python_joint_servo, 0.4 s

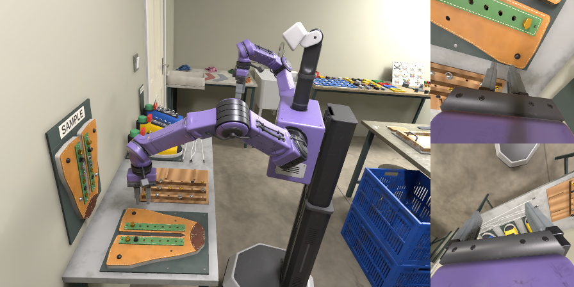R joints 155 62 68 122 3 -133 109, 325 -223 318, 0 0 -100, 0 100 0, 94. L joints 137 37 12 87 -25 -67 -40, 541 392 57, 0 0 -100, 92 39 0, 26. Torso joints 718. Base. Camera 140 1113 707, 19 -87 -45, -97 -25 8
right.servo_j([2.699, 1.080, 1.183, 2.130, 0.047, -2.322, 1.906])
right.gripper.move(0.094)
left.servo_j([2.394, 0.651, 0.205, 1.523, -0.440, -1.168, -0.693])
left.gripper.move(0.026)
torso.move(0.718)
base.move(0.000, 0.000, 0.000)

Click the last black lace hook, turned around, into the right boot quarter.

left.servo_j([2.213, 0.589, 0.518, 1.460, -0.541, -1.265, -1.357])
